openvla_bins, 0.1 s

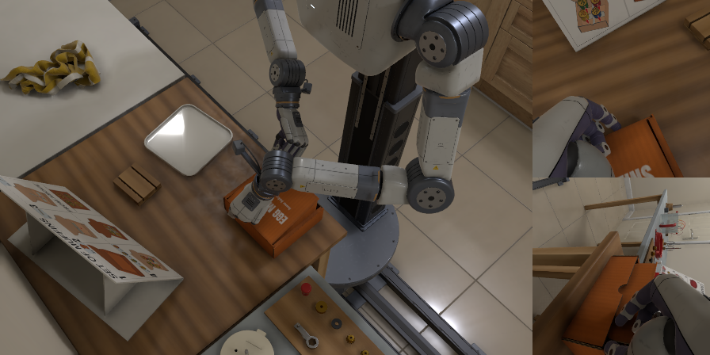R 34 -43 1569, -49 77 40, 67 63 -39, 9, tips 15 30 124, 15 65 126, 6 43 74, -10 40 66, -21 39 59. L -47 58 1509, 5 2 100, 67 -74 -2, 52, tips 16 -1 124, 15 -91 126, 7 -44 75, -9 -40 66, -21 -39 60. Base. Camera 2164, 0 -53 -85

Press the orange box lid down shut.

131 123 129 128 128 128 25 128 128 128 128 127 128 128 128 128 128 128 128 128 128 128 128 128 128 128 128 128 134 128 128 128 128 128 128 128 128 128 128 128 128 128 128 128 128 128 128
